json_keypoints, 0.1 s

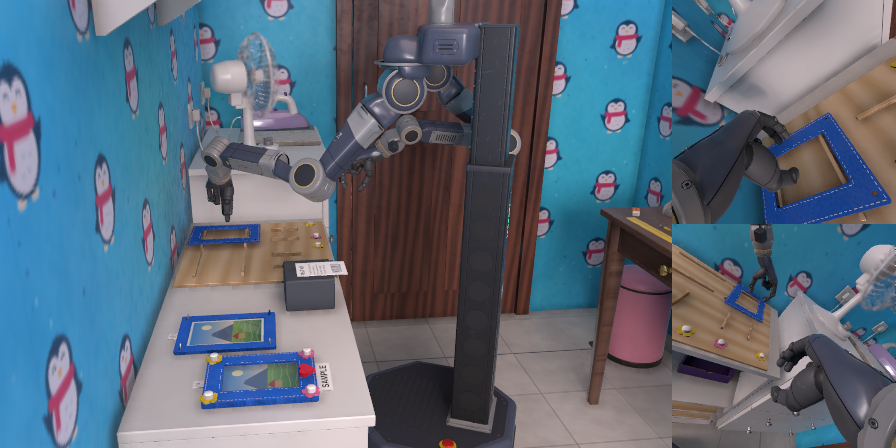R 289 -71 134, 25 4 -97, 95 16 25, 31, tips 15 24 124, 24 70 126, 6 69 125, -10 40 66, -21 39 60. L 606 136 76, 0 0 -100, -49 87 0, 46, tips 15 -16 124, 24 -77 126, 6 -77 125, -10 -40 66, -22 -39 59. Base. Camera -254 1665 640, 31 -89 -33, -95 -32 0
{"right": {"points": [259.3, -76.4, 249.6, 265.2, -75.3, 127.1, 313.3, -67.0, 139.9], "thumb": [15.0, 24.1, 124.1], "index": [24.0, 69.7, 125.6], "middle": [6.2, 69.5, 125.2], "ring": [-9.8, 40.0, 66.1], "little": [-21.3, 39.0, 59.7]}, "left": {"points": [605.9, 135.5, 195.8, 590.4, 164.5, 75.8, 622.3, 107.0, 75.8], "thumb": [14.8, -16.2, 124.0], "index": [23.8, -76.9, 125.5], "middle": [6.2, -76.9, 125.4], "ring": [-9.6, -40.1, 65.6], "little": [-21.6, -39.1, 59.3]}, "base": [0.0, 0.0, 0.000]}

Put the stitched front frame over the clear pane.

{"right": {"points": [259.2, -76.8, 249.4, 265.0, -75.5, 126.9, 313.1, -67.2, 139.7], "thumb": [15.2, 23.9, 124.4], "middle": [6.2, 69.6, 125.3], "ring": [-10.6, 40.0, 66.2], "little": [-20.6, 39.1, 59.7]}, "left": {"points": [626.8, 103.3, 184.2, 612.4, 133.6, 64.4, 640.7, 74.0, 64.0], "thumb": [14.9, -15.7, 124.3], "index": [23.8, -77.0, 125.5], "middle": [6.2, -76.5, 125.3], "ring": [-9.6, -40.0, 65.7], "little": [-21.4, -39.1, 59.4]}, "base": [0.0, -0.1, 0.000]}
